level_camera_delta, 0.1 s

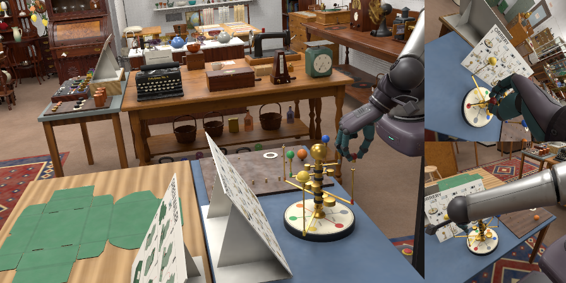R 325 477 1042, -1 99 17, -100 0 -4, 12, tips 16 33 124, 24 60 125, 6 59 125, -10 42 58, -22 41 52. Base. Camera 736, -3 36 93, 100 9 0

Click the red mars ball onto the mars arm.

R500505500504500502488t500507498i500498500m500497498r500500501l500500500 B500500500
